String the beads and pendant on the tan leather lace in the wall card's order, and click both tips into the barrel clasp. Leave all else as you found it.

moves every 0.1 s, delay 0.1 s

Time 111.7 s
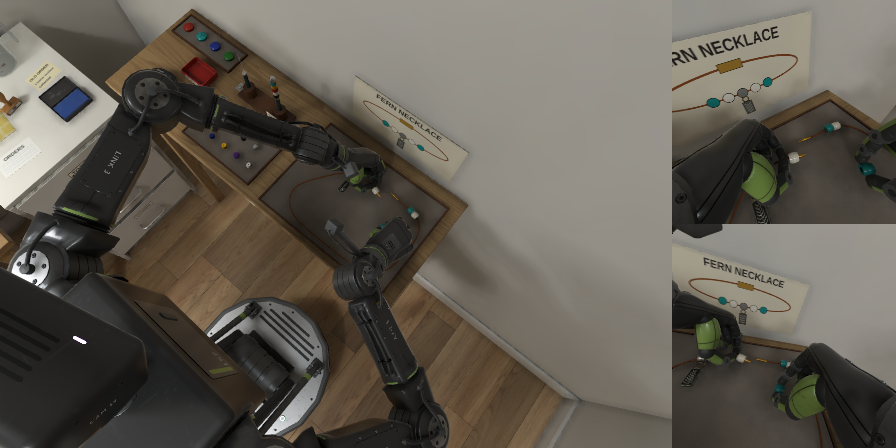C573 R529711314497590543580476555004t516532624i516557625m506545564r490542558l478541552e540694211 L522716339526588461425493434000t518458606i519446608m507456566r490458559l478459553e420642345

R505500526503485491500m500500499l500500499
R504500524503486492500 Ll501500501
R503500521503487494500
R501500512502492496500
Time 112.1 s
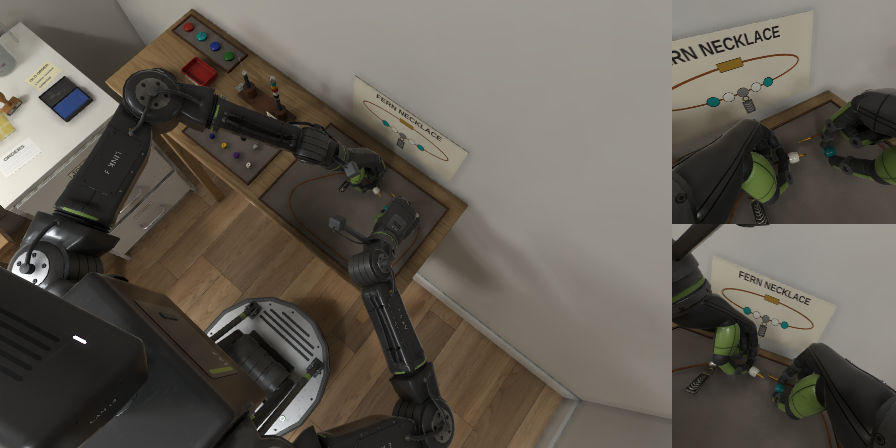C573 R531712324498589546564466569004t516532624i516557625m507545563r490543556l478541551e541692214 L522716339526588461425493434000t518458606i519446608m507456566r490458559l478459554e420642345

Lm500500501
Rt501509497i501491497l500501500 Lr500501500
Rt501505498i501494498
Rt501504499i501495499m500499501r500500501l501500501
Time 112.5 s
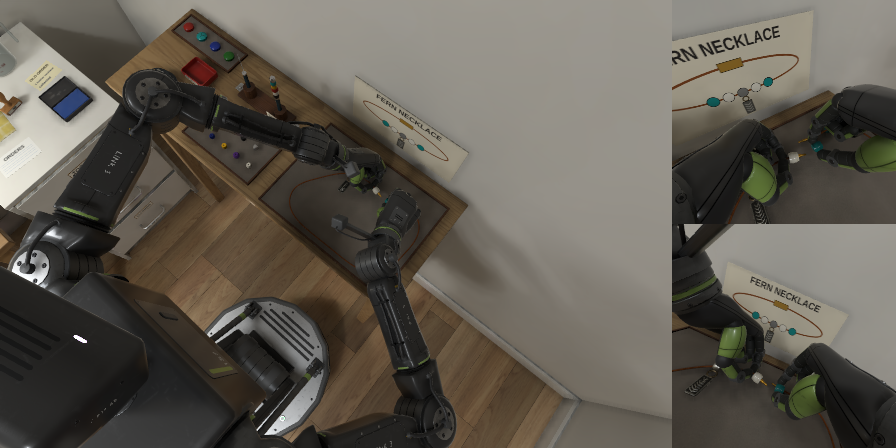C573 R531712327498588547558463572004t516533624i516558625m507545563r490543556l478542551e541691214 L522716339526588461425493434000t518458606i519446608m507456567r490458559l479459554e420642345

Rm500499502r500499502l501499502
R499499500501501501500m500499503
R497500500504505504500i500495498
R495502500508509507500
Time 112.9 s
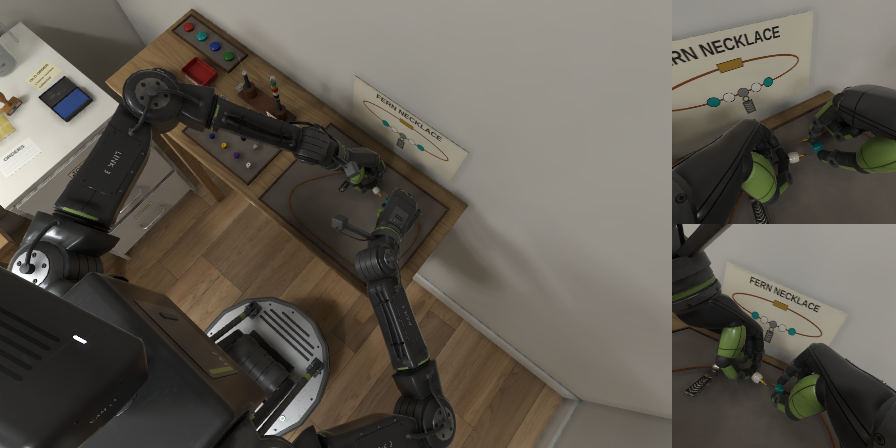C573 R531712328498588548560463571004t516532624i516558626m507544566r490542558l478541553e540693214 L522716339526588461425493434000t518458606i519446608m507456567r490459559l479459554e420642345

R494503499510511508500e486518498
R493502500509511508500
R494500502506507505500
R494499505
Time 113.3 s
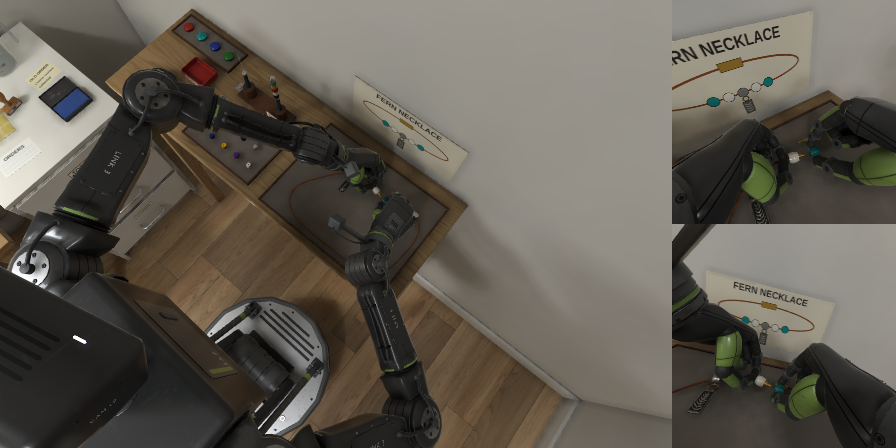C573 R529713328496581558572462558004t516532624i516558625m507544566r490542558l478541553e536699213 L522716339526588461425493434000t518458606i519446608m507456567r490459559l479459554e420642345

R495498506
R495498506
R495498505
R496499504
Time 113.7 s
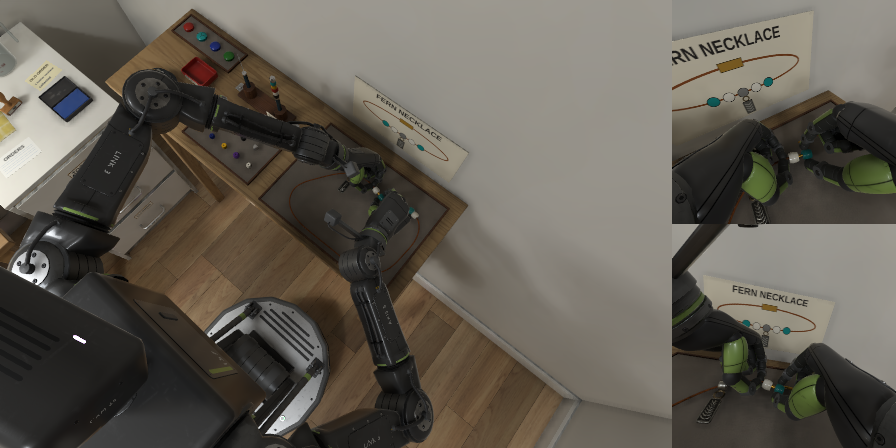C573 R527713331496580560574462555004t516532624i516558625m507544566r490542558l478541553e533700216 L522716339526588461425493434000t518458606i519446608m507456567r490459559l479459554e420642345

R497499502
L499499499
hold
hold
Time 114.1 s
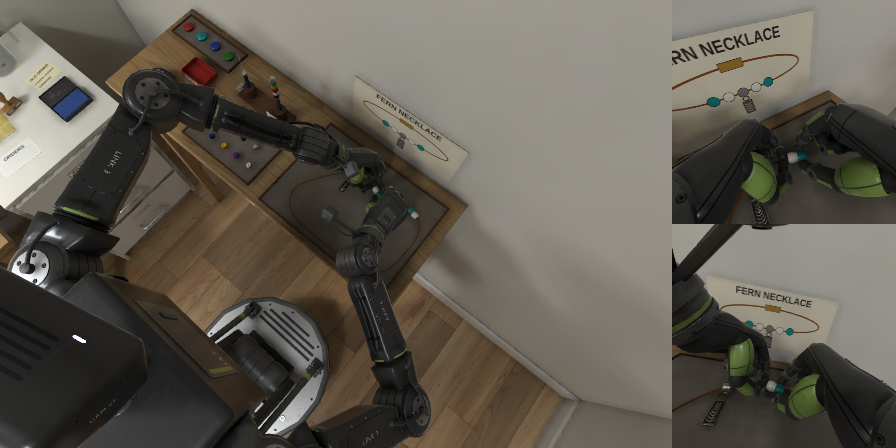C573 R526713332496580560574462555004t516532624i516558625m507544566r490542558l478541553e533701218 L522716339526588461425493434000t518458606i519446608m507456567r490459559l479459554e420642345

hold
hold
hold
hold
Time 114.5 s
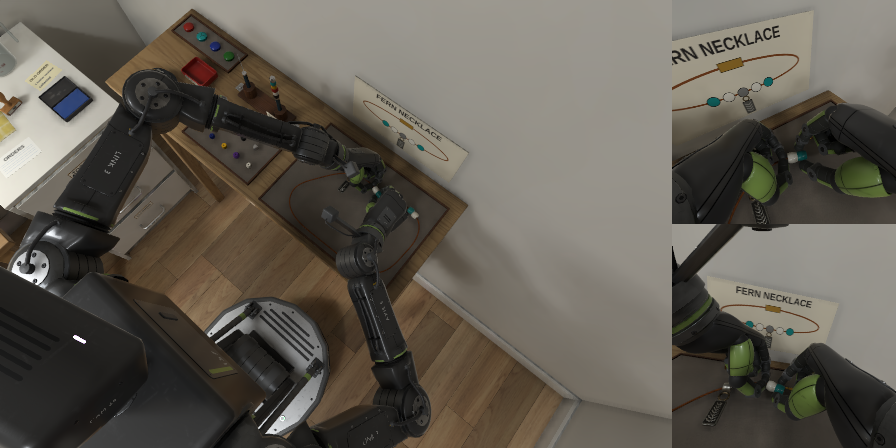C573 R526713332496580560574462555004t516532624i516558625m507544566r490542558l478541553e533701218 L522716339526588461425493434000t518458606i519446608m507456567r490459559l479459554e420642345

hold
hold
hold
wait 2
R501502500497497500500 L499503498500496500500
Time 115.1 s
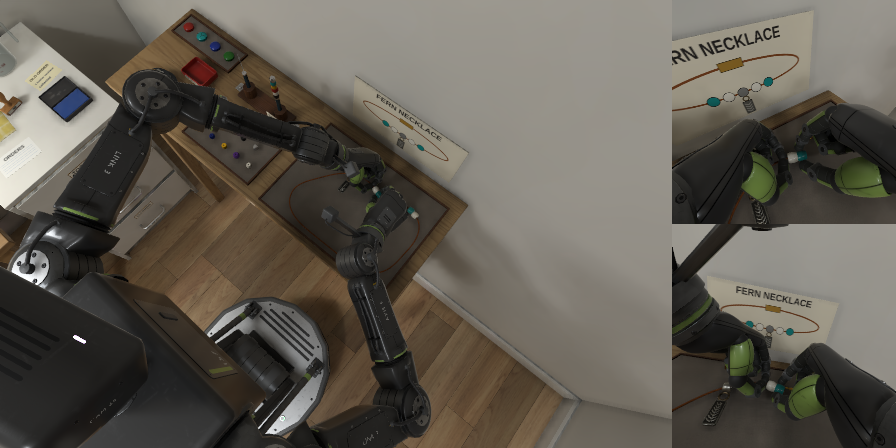C573 R526713332496580560574462555004t516532624i516558625m507544566r490542558l478541553e533701218 L522716339526588461425493434000t518458606i519446608m507456567r490459559l479459554e420642345

R502505500495493501500 L499508497500493500500
R503507500494491501500 L499510496500492500500e506505498
R503506500495492501500 L500508496500492500500
R501503500497495501500 L500504497500495500500
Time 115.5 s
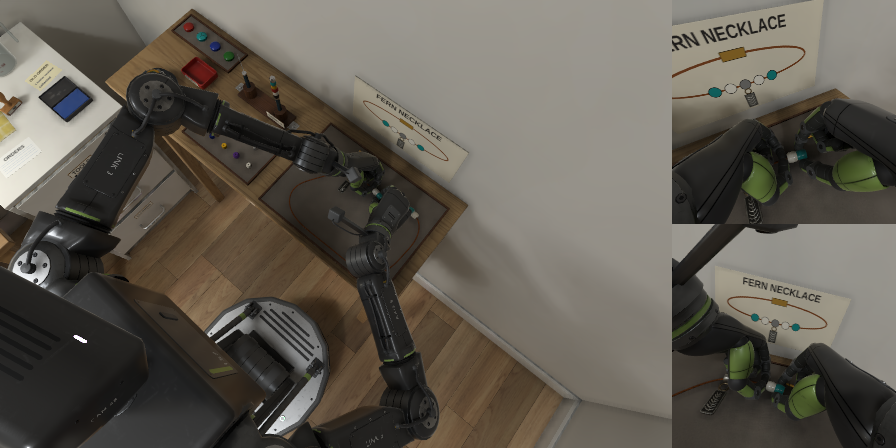C573 R527716332489584553568468566004t516532624i516558625m507544566r490542558l478541553e537697217 L522720339530588464433493426000t518458606i519446608m507456567r490459559l479459554e422644344

hold
hold
hold
L499500499
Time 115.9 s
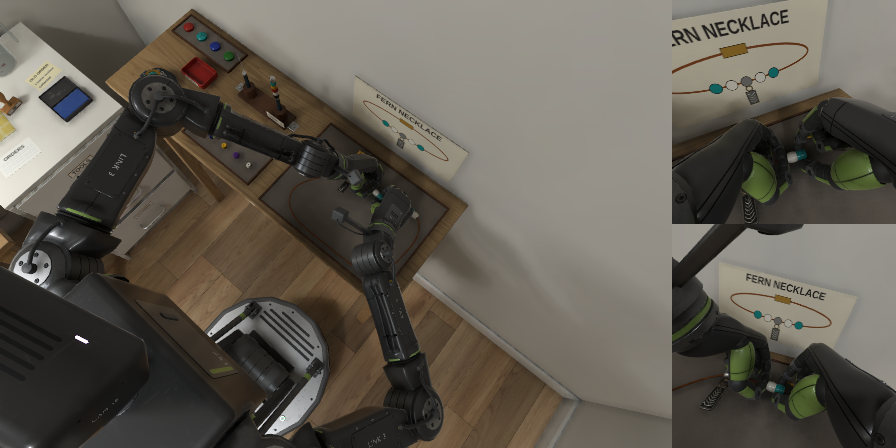C573 R527716332488585552567469567004t516532624i516558625m507544566r490542558l478541553e537696217 L522720338531588465434493425000t517458606i519446608m507456567r490459559l479459554e422644344

Lt501496498i501503498m500500499l500500499
L499500499t500498498i500502498m499500500
Lt500503499i500498499m499500502r500500502l500500502
Lt500509502i499493500m500500505r500500504l500501502
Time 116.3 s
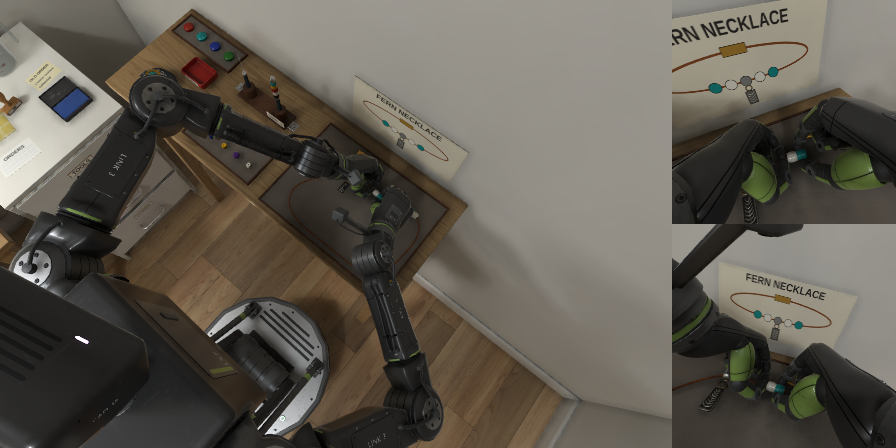C573 R527717332488585552567469567004t516532624i516558625m507544566r490542558l478541553e537696217 L522720338531588465434493425000t518458606i519446607m506456567r490459559l479459553e422644344

Lt500510502i499492501r500501503l501503504
Lt500509501m500499503r500500502l501502504
Lt501506499m500500502r500500502l500501504
Lm500500502l500500503
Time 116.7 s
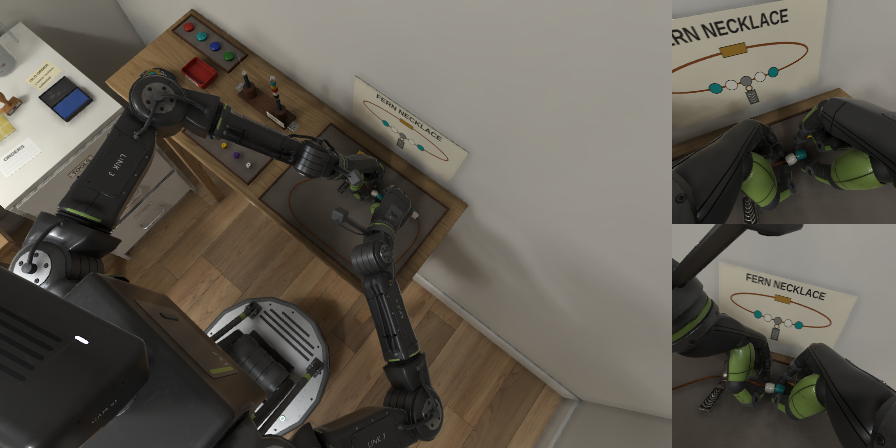C573 R527717332488585552567469567004t516532624i516558625m507544566r490542558l478541553e537696217 L522720338531588465434493425008t517469607i518438608m506456572r491459564l479462558e422644344

Lt500499500r499500502l500499503
L496497501501500500500m500500501
L492491505503500501500m500501501r500501501
L489488507506501503500
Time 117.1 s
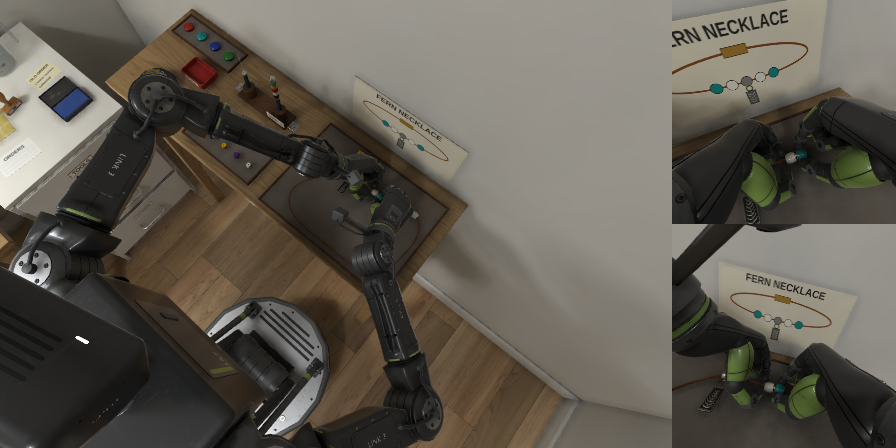C573 R527717332488585552567469567004t516532624i516558625m507544566r490542558l478541553e537696217 L521720339530589465434493425007t518469607i518437608m507456573r490459566l479461561e421644345

L488490507509502505500l500500499
L488494505511502507500
L488495505512502507500
L491497503509501506500l500500499
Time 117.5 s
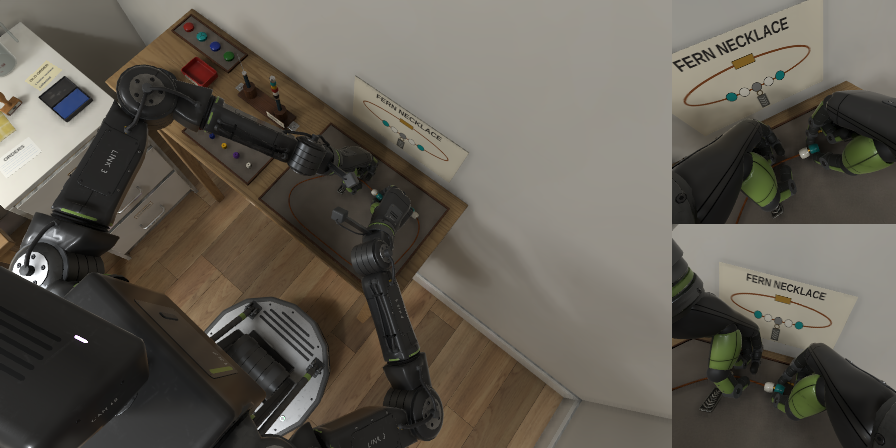C573 R527717332488585552567469567004t516532624i516558625m507544566r490542558l478541553e537696217 L516716342522595477433498426006t517468607i518437608m507457574r490460566l479461560e420639345

L495498502505500503500
hold
hold
hold
L501503504e503500499
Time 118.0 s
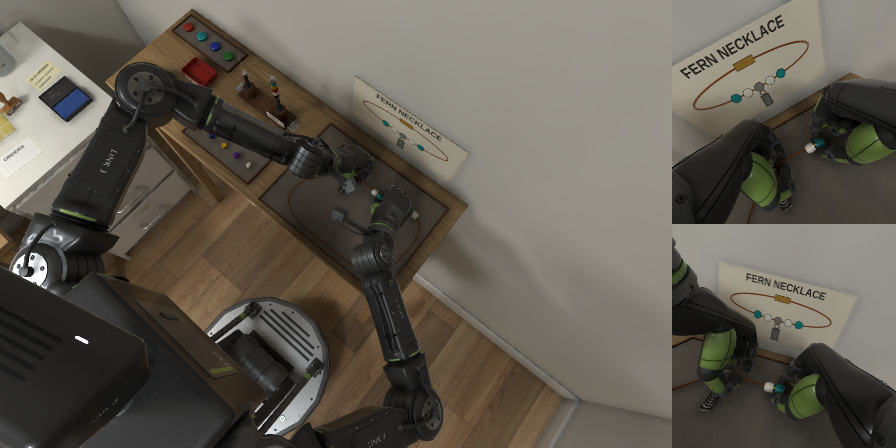C573 R527717332488585552567469567004t516532624i516558625m507544566r490542558l478541553e537696217 L514716343518597484433500426006t517468607i518437608m507457574r490460566l479461560e420637344

L502507509
L501510509500499500500
L500511506
L500508503
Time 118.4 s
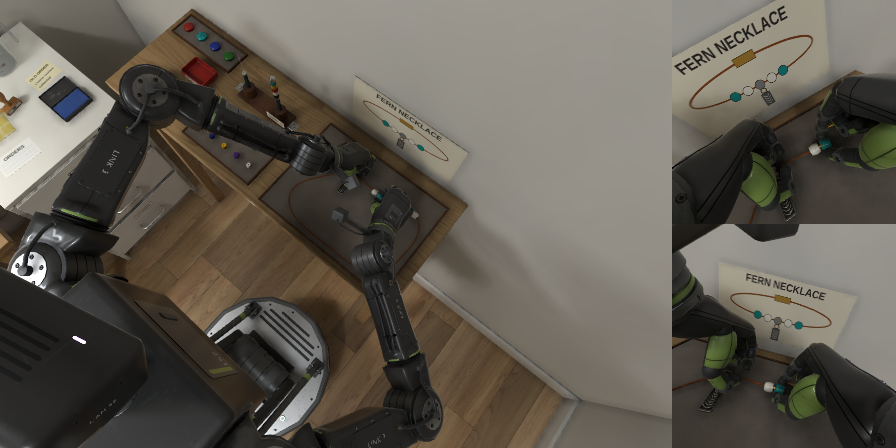C573 R527717332488585552567469567004t516532624i516558625m507544566r490542558l478541553e537696217 L515720347518597483433500426006t517468607i518437608m507457574r490460566l479461560e422639344

L499506501
hold
L499502499
hold
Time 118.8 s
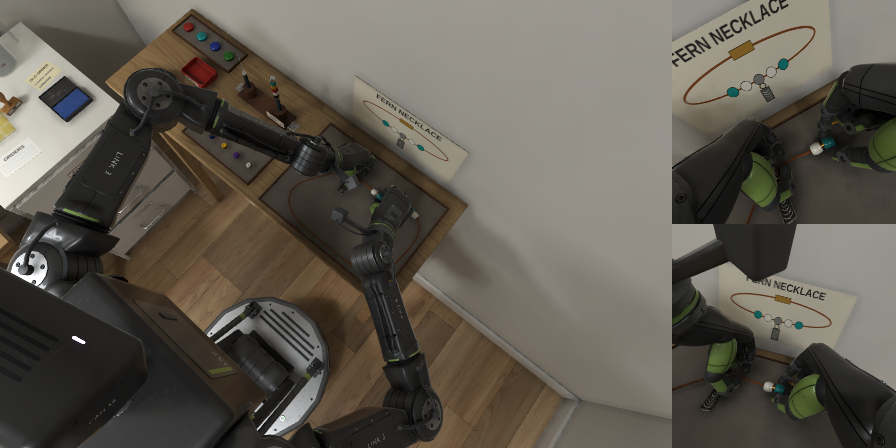C573 R527716332488585552567469567004t516532624i516558625m507544566r490542558l478541553e537696217 L515721347519597484433500426006t518468606i518438608m507457574r490460566l479461560e422640344

hold
hold
hold
hold
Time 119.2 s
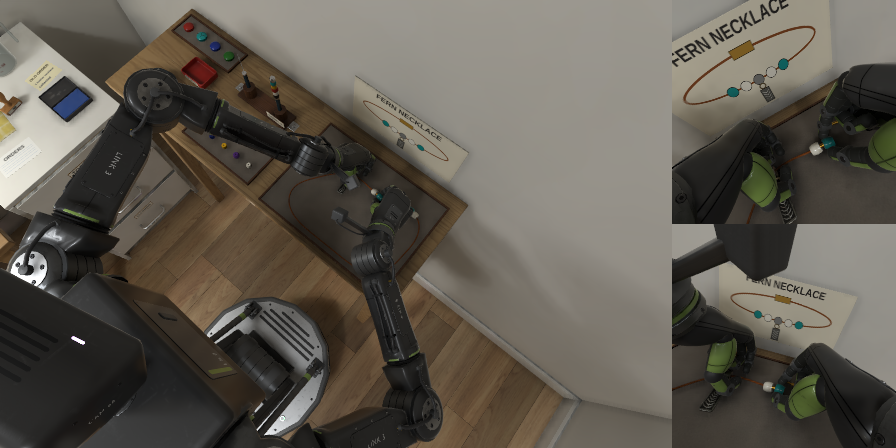C573 R527717332488585552567469567004t516532624i516558625m507544566r490542558l478541553e537696217 L515721347519597484433500426006t518468606i518438608m507457574r490460566l479461560e422640344

Li500501501
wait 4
Lt500500501i499499500
Lt500495500i500505500
hold
Li501505500
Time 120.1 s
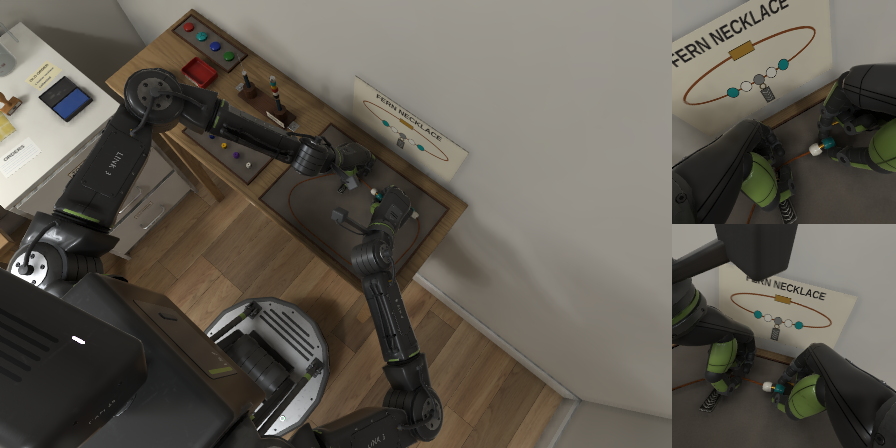C573 R527717332488585552567469567004t516532624i516558625m507544566r490542558l478541553e537696217 L516721347519597484433500426002t518466606i518441608m507457574r490460566l479461560e422640344

Li501505500
Li501505500
Lt500498500i500504500
Rt500505499m500500501r500500501l500499501 Lt500503501i500504500
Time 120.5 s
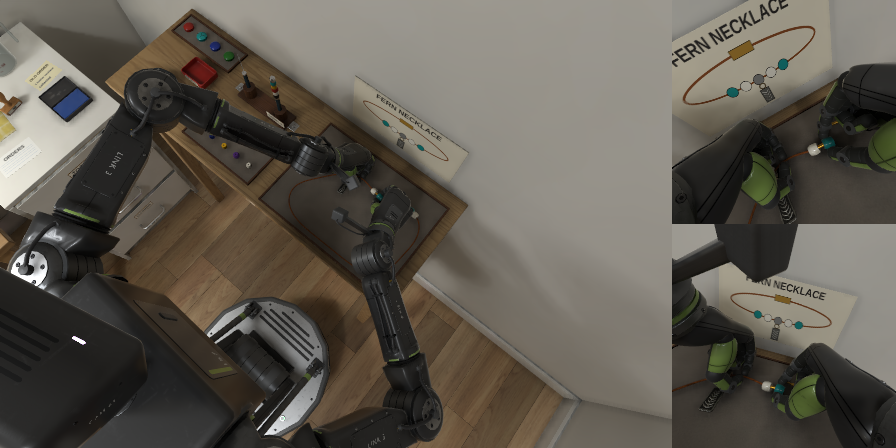C573 R527717332488585552567469567004t516532624i516558625m507544566r490542558l478541553e537696217 L516721347519597484433500426000t518463606i519446608m507457574r490460566l479461560e422640344

Li501504500
L498502499i501504499
Lt500499500i500501500
Lt500496499i500502498m500500499r500499499l500500499
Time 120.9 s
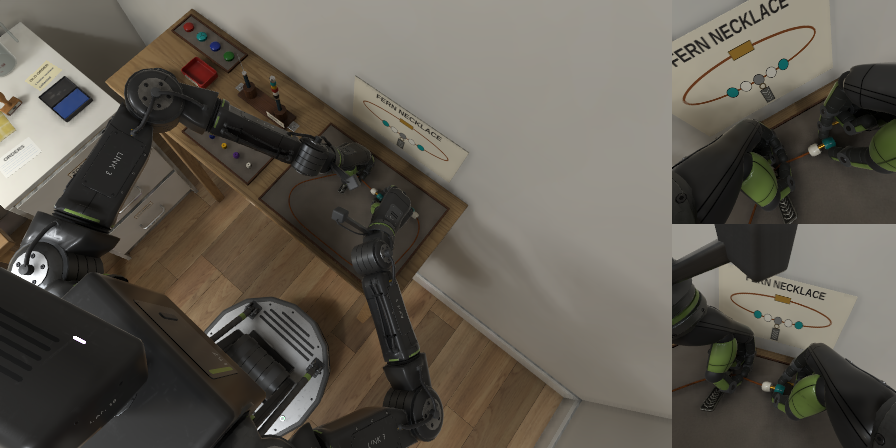C573 R527717332488585552567469567004t516532624i516558625m507544567r490542559l478540554e537696217 L516721348519597484433500426000t518465606i520450607m507457574r490460566l479461560e422640344

Lt500494498i500504497m500500497r500500497l501500497
Lt500494498i501505497
Lm500500497r500500497l501499497
L499501500499500500500t500495498m500500497r500500497
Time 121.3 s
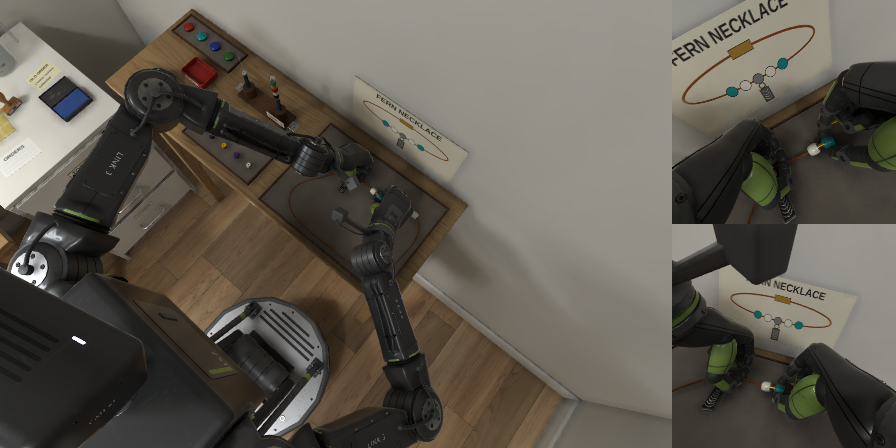C573 R527717332488585552567469567004t516532624i516558625m507544567r490542559l478540554e537696217 L515722347518597484433500426000t518462605i520451606m507457571r490460563l479461557e422640344

L499499500496502499500i500505497m500500497r500500497l500500498
R499499500 L499496500493504498500m500500497r500500497l500500498
R496499502 L499494500491505498500t500494498m500500497l500500498
R494499505500499500500 L500493499491505498500t500495499i500504498m500500497r500499497l500499498
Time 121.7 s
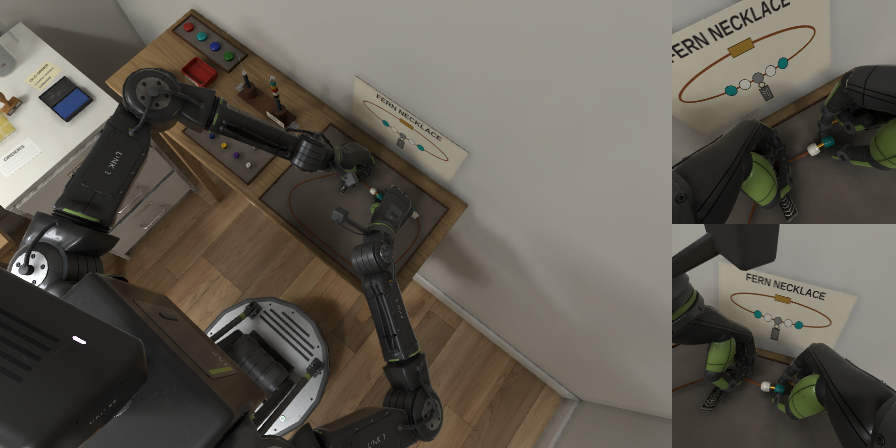C573 R527717332488585552567469567004t516532624i516558625m507544567r490542559l478540554e537696217 L515721347519596478431497428000t518462605i521451606m507457568r490460560l479460554e421640345

R492499506 L500494499495503498500t499497500i499502499m500500497l500499498
R492498507 Lm500499499r499498499l500499499
R492498507 Lm500499501r499499501l500500501
R493499507500499499500
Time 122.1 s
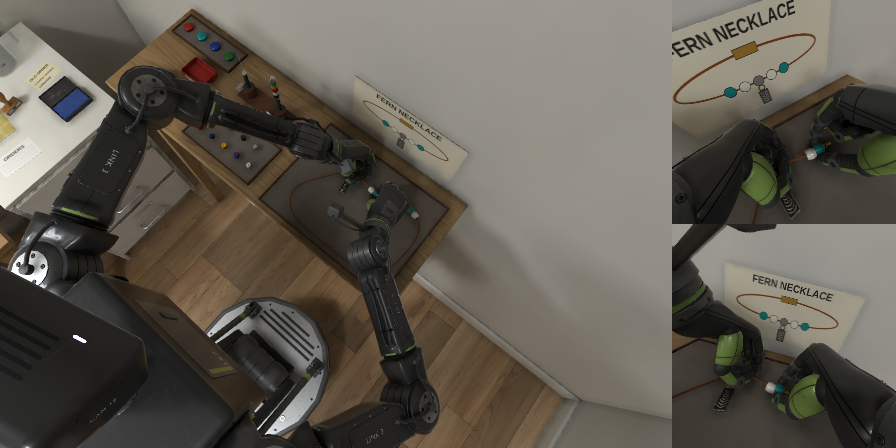C573 R524717335487585551566469568004t516532624i516558625m507544567r490542559l478540554e536697220 L516720347520593469427493431000t518461606i520451607m507456564r490459557l478459552e419640345

R493499506 Lm500500502
R493499506500499500500e500497508 Lr500500501
R494499505
R495499504
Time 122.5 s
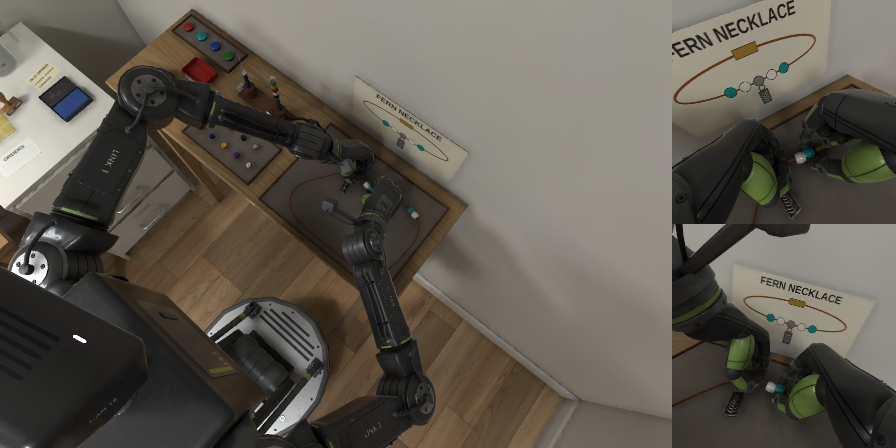C573 R521717338487585551565469569004t516532624i516558625m507544567r490542559l478540554e535697224 L516720347520593469428493431000t518461606i519450607m507456566r490458559l478459553e419640345

R497499502
hold
hold
R499498499
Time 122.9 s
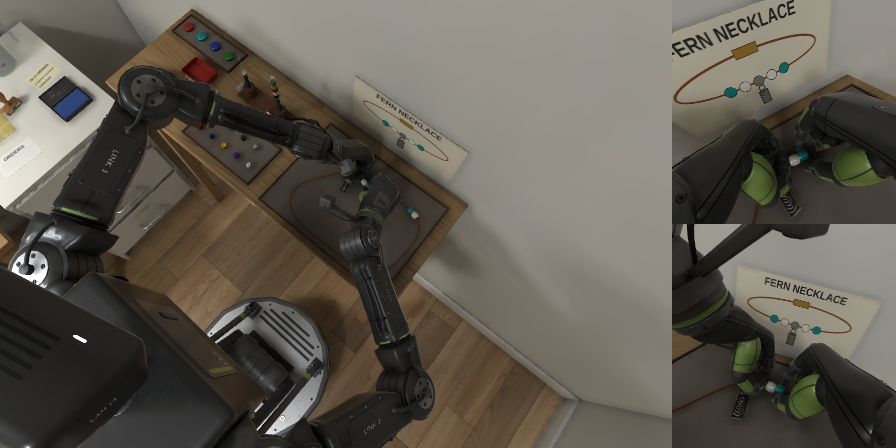C573 R520717339487585551565469569004t516532624i516558625m507544567r490542559l478540554e534696225 L516720347520593469428493431000t518461606i519450607m507456567r490458559l478459553e419640345

Lt500498499l501500501
Lt500500499i500499499m500500502r500500502
Lt500504500i499493500m500499504r500501505l500500503
Lt500506500i499489500m499500504l500501505
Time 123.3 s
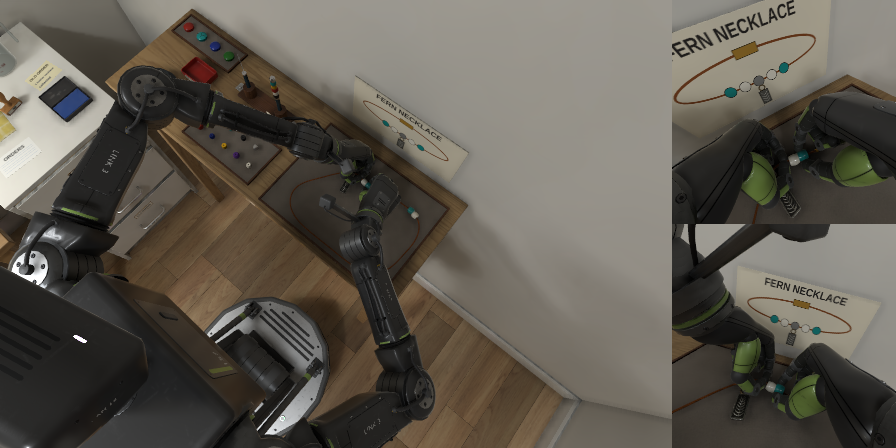C573 R520717339487585551565469569004t516532624i516558625m507544567r490542559l478540554e534696225 L516720347520593469428493431000t518462606i519450607m507456567r490459560l479459554e419640345

Lt500506501i498490501m499499504r500501505
Li499494501m500500502r500500502l501501503
L498498499m500500502r500500501
L494490504
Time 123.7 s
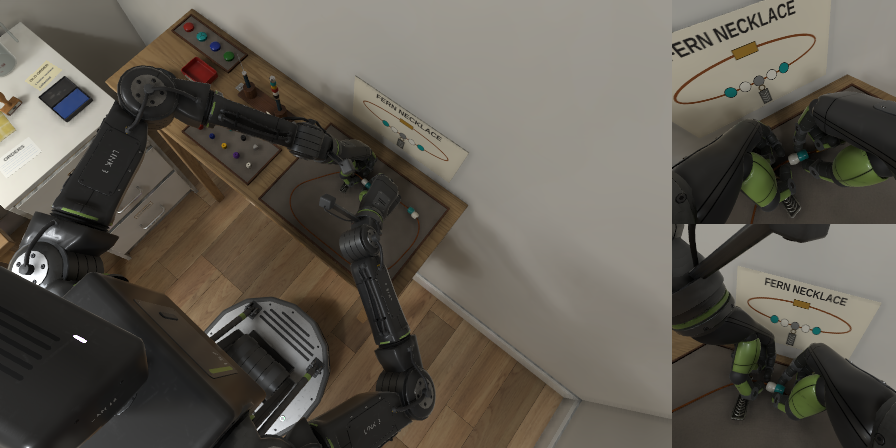C573 R520717339487585551565469569004t516532624i516558625m507544567r490542559l478540554e534696225 L516720347520593469428493431007t517468607i518438608m506455572r490460566l479461559e419640345

R499499499500499501500 L490482509e490488502
R498499502497499506500 L487483512m500501501
R498500505493499512500 L487488512
R497500507491498514500 L491494508
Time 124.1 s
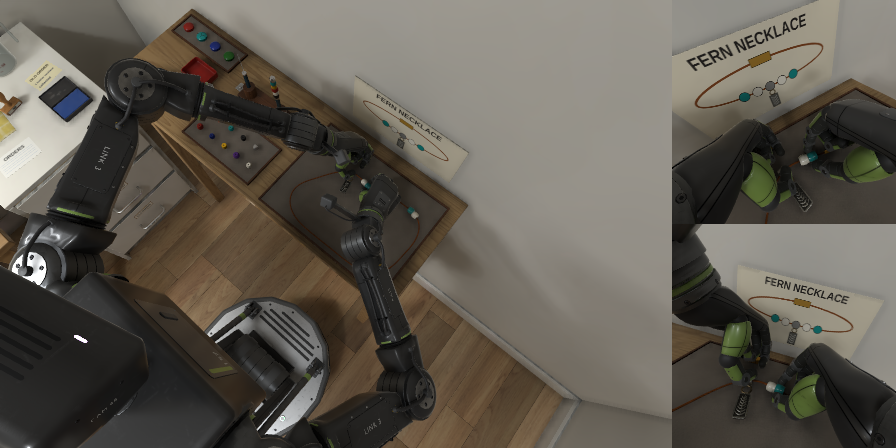C573 R520717340483585549566472570004t516532624i516558625m507544567r490542559l478540554e534696226 L512714350520593470428493431007t517469607i518438608m506456573r490460566l479461560e415636346

R497501507490498513500
R498500504493499508500
hold
hold
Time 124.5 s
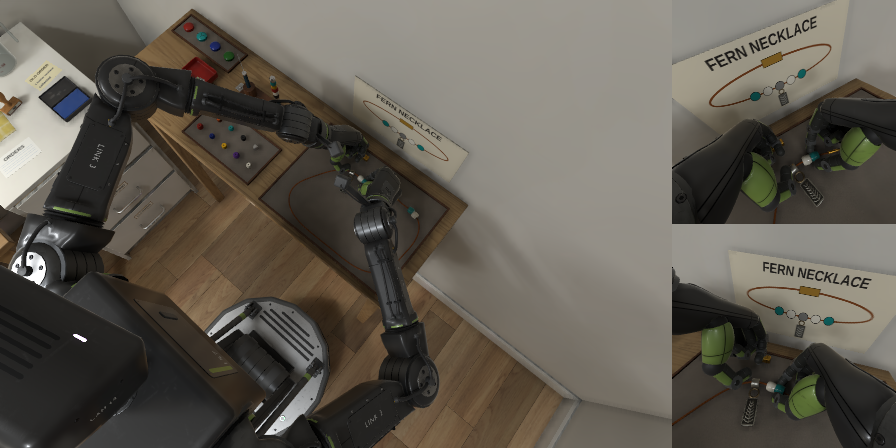C573 R518718342467587538567493574004t516532624i516558625m507544567r490542559l478540554e535692232 L510713353520593469428493431007t517469607i518438608m506457574r490460566l479461560e413636347

R500498498500500500500
hold
hold
hold
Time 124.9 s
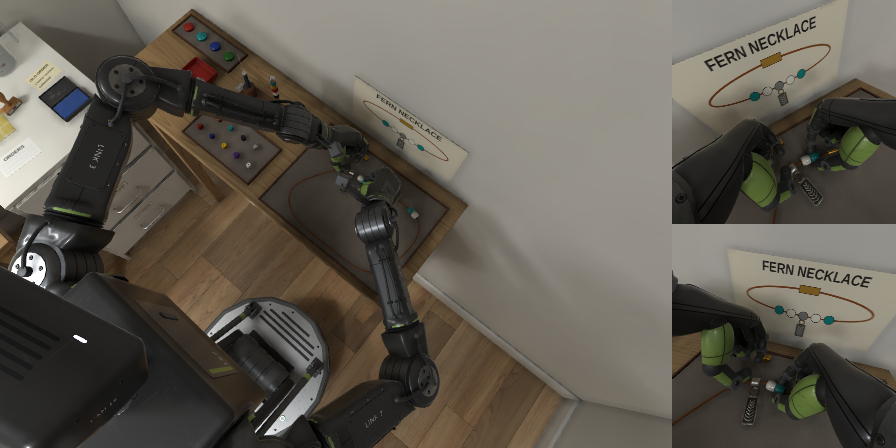C573 R518718342467587537567494574004t516532624i516558625m507544567r490542559l478540554e535691232 L510713353520593469428493431007t517469607i518438608m506457574r490460566l479461560e413636347

hold
hold
hold
hold
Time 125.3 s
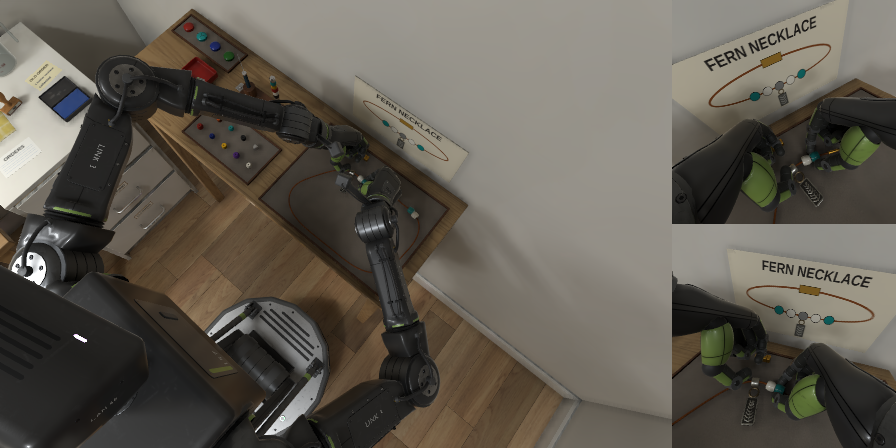C573 R518718342467587537567494574004t516532624i516558625m507544567r490542559l478540554e535691232 L510713353520593469428493431007t517469607i518438608m506457574r490460566l479461560e413636347

hold
hold
Rt500503499i500498499
Rt499500500i500499500
Rt500498500i500502500
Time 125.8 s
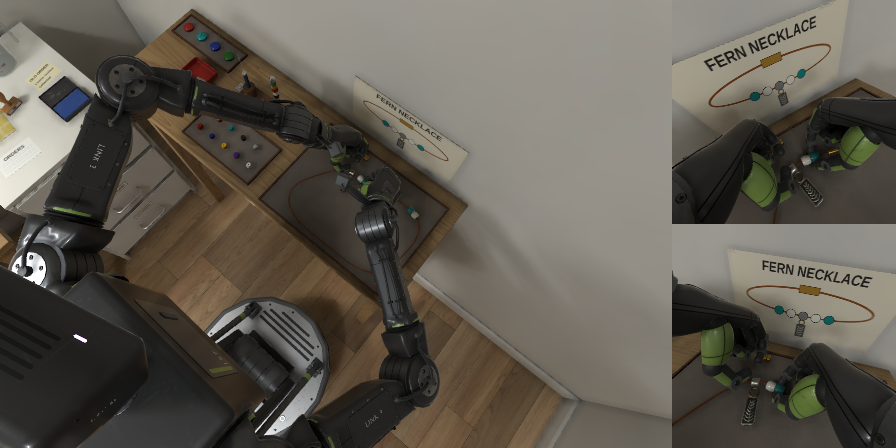C573 R518718342467587537567494574005t516531624i516558625m507544567r490542559l478540554e535691232 L510713353520593469428493431007t517469607i518438608m506457574r490460566l479461560e413636347

Rt500496500i499504500
Rt500494500i499508500m500500502r500500502l500500501
Rt500496500r500498503l500500503
Rt500499500m500501503r500499505
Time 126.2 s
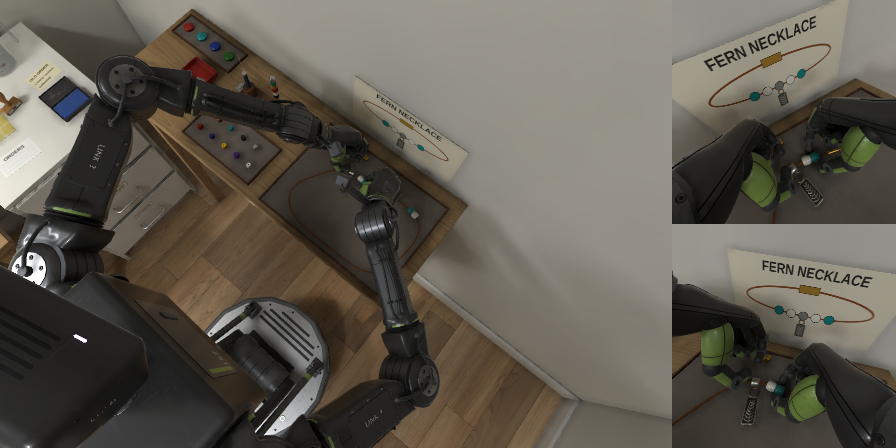C573 R518718342467587537567494574014t515526625i515565625m507544569r490541561l478540555e535691232 L510713353520593469428493431007t517469607i518438608m506457574r490460566l479461560e413636347

Rm500500502r500499503l500500502
R500494498m500500502r500500502l501500502 L498498500
R500486498m499500502r500500502 L496498502
R501481497m499500502 L496499502
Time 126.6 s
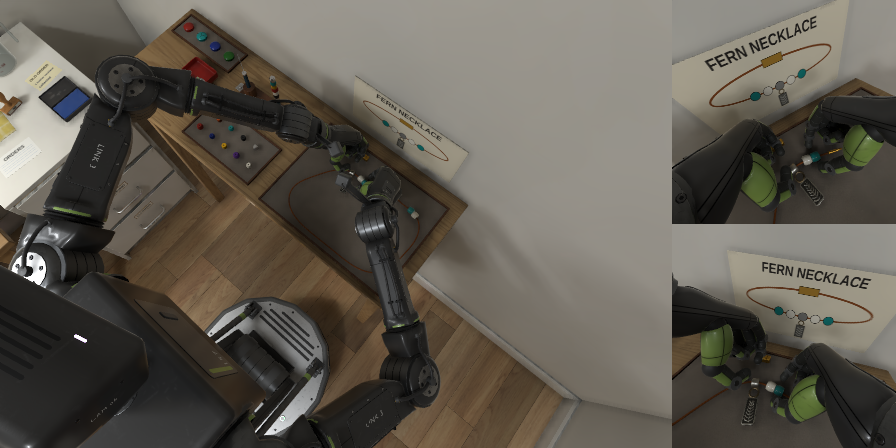C573 R519716342467587537568494573014t515526624i515567626m507544571r490540565l478540558e535691232 L510713353520593469428493431007t517469607i518438608m506457574r490460566l479461560e412636347

R502483496m500500502l500500501
R503488496m500500502l500499501
hold
Rm500500501
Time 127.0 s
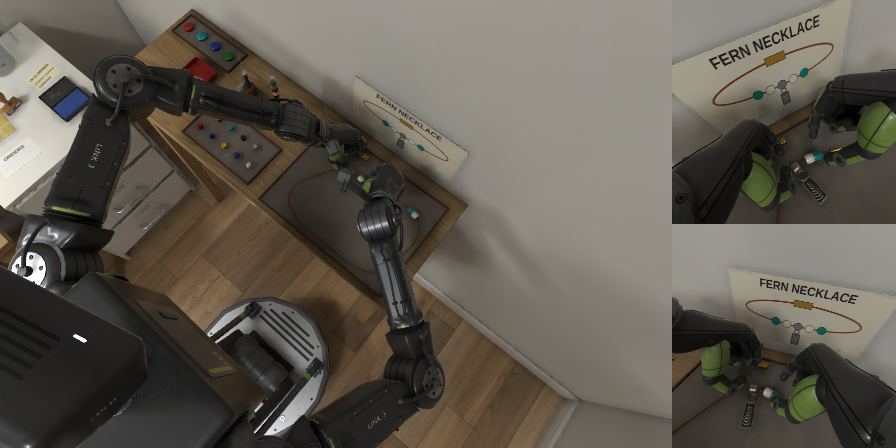C573 R519710341467587537567494574014t515526624i515567626m506544574r490540566l478539559e537689232 L509713354520593469428493431007t517469607i518438608m506457574r490460566l479461560e411636347

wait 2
Rt500499500i500502500
Rt499491502i499511502
Rt499478502i499525501
Rt500468499i500532498
Rt500472496i501525496
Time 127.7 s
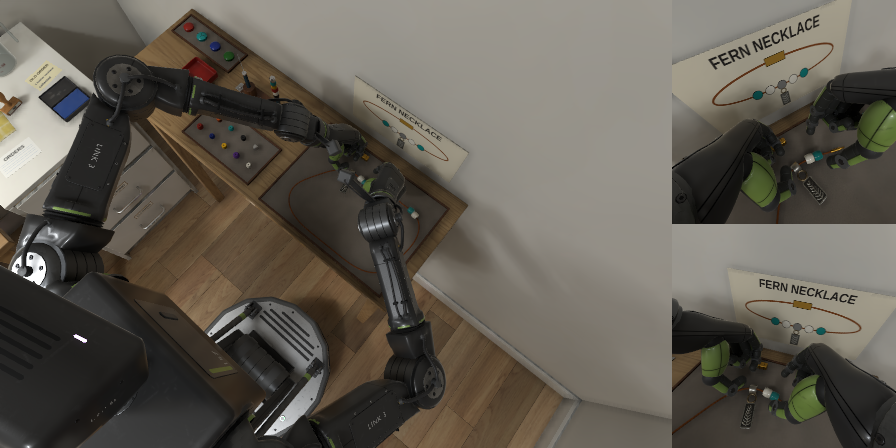C573 R520710341467587537567494574040t514511627i514587627m506544574r490540566l478539559e537689232 L509713354520593469428493431007t517469607i518438608m506457574r490460566l479461560e411636347

hold
hold
hold
hold
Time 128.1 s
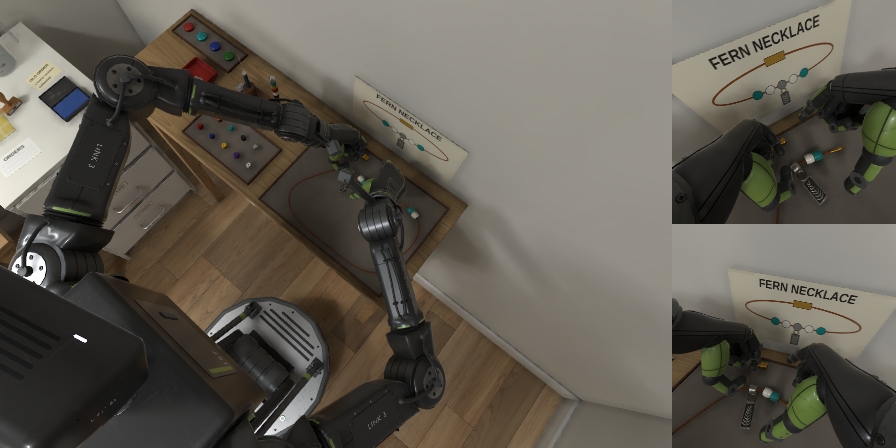C573 R519710341467587537567494574071t514488623i515605624m506544574r490540566l478539559e537689232 L509713354520593469428493431007t517469607i518438608m506457574r490460566l479461560e411636347

hold
Lt500501501i499498502
Lt501508510i498489512
Lt501524517i497473517
Lt500533515i498464511
Lt499531506i500471502
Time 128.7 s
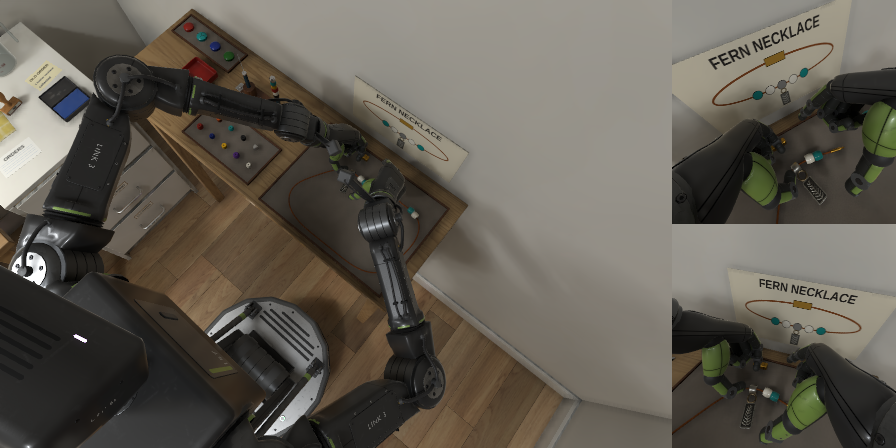C573 R519710341467587537567494574072t514488623i515605624m506544574r490540566l478539559e537689232 L509713354520593469428493431034t518485622i515416625m506457574r490460566l479461560e411636347

Lt497519500
Lt498509498
Li500496499
Li500496499
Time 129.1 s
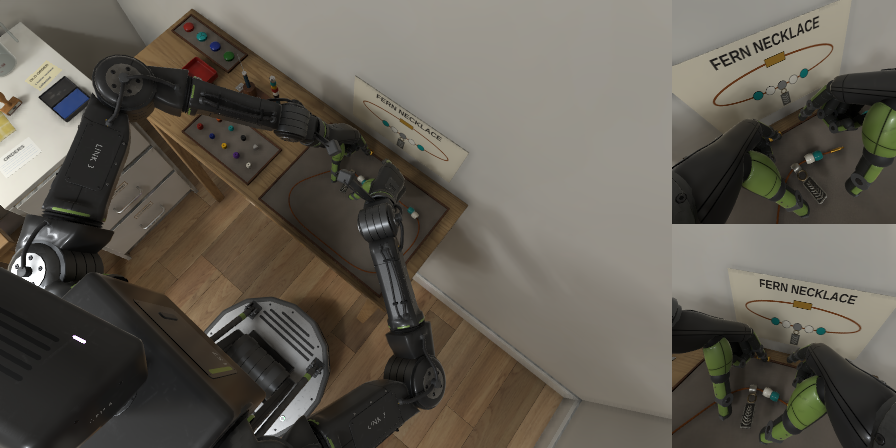C573 R519710341467587537568494574072t514488623i515605624m506544574r490540566l478539559e537689232 L509713354520593470428493431069t516511623i515396624m506457574r490460566l479461560e411636347

hold
hold
hold
hold
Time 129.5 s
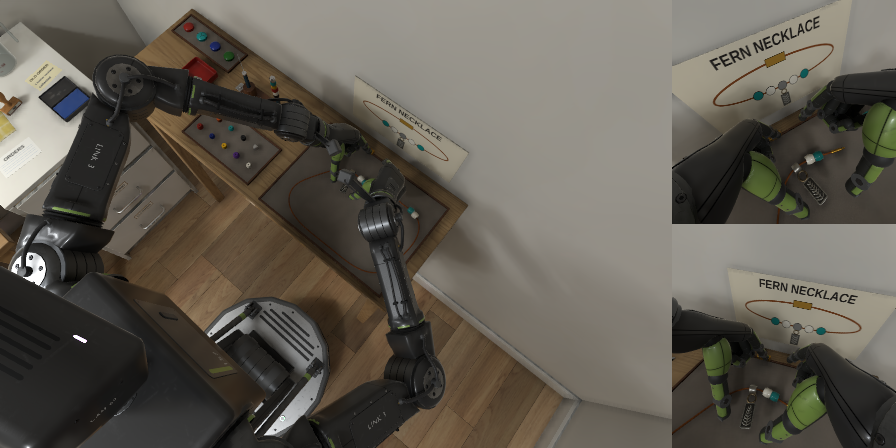C573 R520710341467587537567494574072t514488623i515605624m506544574r490540566l478539559e537689232 L509713354520593470428493431072t516512623i515393623m506457574r490460566l479461560e411636347

hold
Li500499500
hold
Li500501500
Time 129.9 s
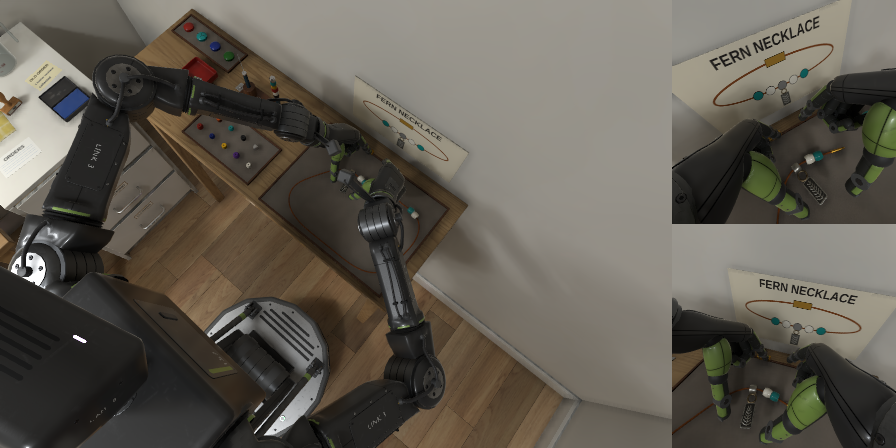C573 R519710341467587537567494574072t514488623i515605624m506544574r490540566l478539559e537689232 L509713354520593470428494431072t516512623i515392623m506457574r490460566l479461560e411636347

Li500502501
hold
Li500503501
Li500503501
